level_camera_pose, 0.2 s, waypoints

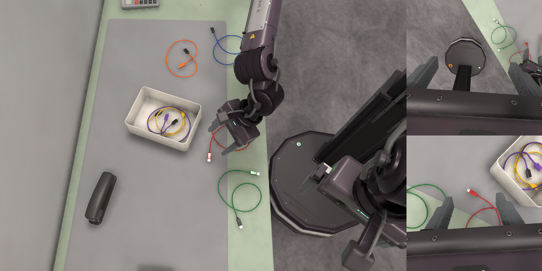R 48 817 335, -46 88 -13, -48 -12 87, 66. L 209 497 83, 0 100 0, -76 0 65, 110. Camera 945, 0 92 39, 100 0 0
R512704334454588487452488587066 L552624271500600500424500565110

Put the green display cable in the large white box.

R523705327458590489464494593066 L552624271500600500424500564110
